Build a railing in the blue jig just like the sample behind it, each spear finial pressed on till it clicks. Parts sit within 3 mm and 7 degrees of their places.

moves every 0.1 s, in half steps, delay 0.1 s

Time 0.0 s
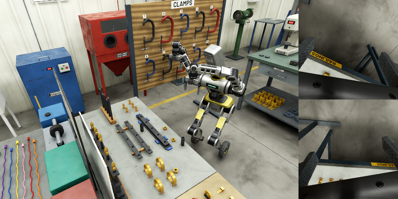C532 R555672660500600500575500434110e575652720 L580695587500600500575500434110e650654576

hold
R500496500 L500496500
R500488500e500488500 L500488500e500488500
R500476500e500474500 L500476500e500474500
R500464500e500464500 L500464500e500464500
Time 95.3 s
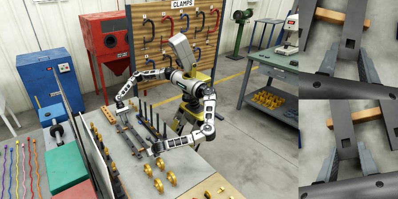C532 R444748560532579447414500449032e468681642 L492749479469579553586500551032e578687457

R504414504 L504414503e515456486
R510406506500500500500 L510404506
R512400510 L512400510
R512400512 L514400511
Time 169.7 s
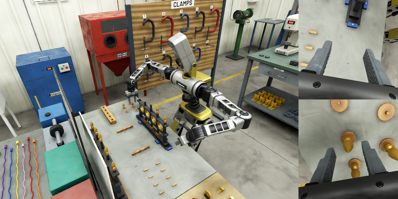C532 R452741623500600500414500449045e493669680 L540704457469579553586500551055e622666457

R499538503
R500520500
hold
hold
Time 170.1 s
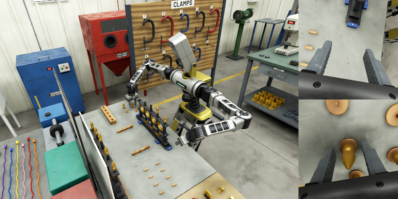C532 R452750623500600500414500449045e491670679 L539704457469579553586500551055e622666457

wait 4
R501500502
hold
hold
hold
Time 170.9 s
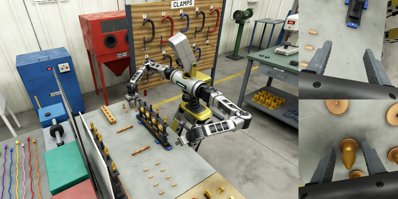C532 R452750624500600500414500449045e491670679 L539704457469579553586500551055e622666457

R500500500500500500460
R500500500500500500460
R500500500500500500472
hold
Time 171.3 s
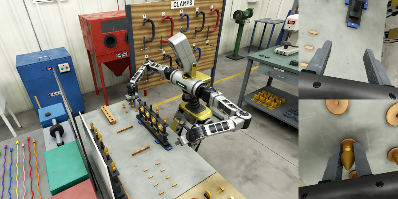C532 R452750624500600500414500449019e491670679 L539704457469579553586500551055e622666457

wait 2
R502472495
R505440488
R515418472
R523408457
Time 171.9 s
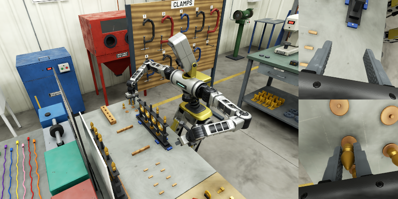C532 R453742622500600500414500449019e492669680 L539704457469579553586500551055e622666457

R528406448
R530410443
R531412440e465486470 Le500502500
R532414438e459484462
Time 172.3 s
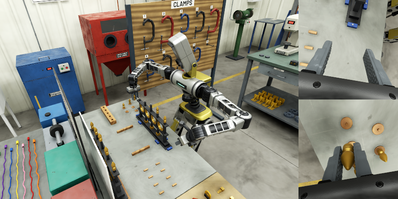C532 R460721610500600500414500449019e489668677 L539704457469579553586500551055e622666457

R533416435e456480455 Le500504500
R536420433
R538424428
R539430425
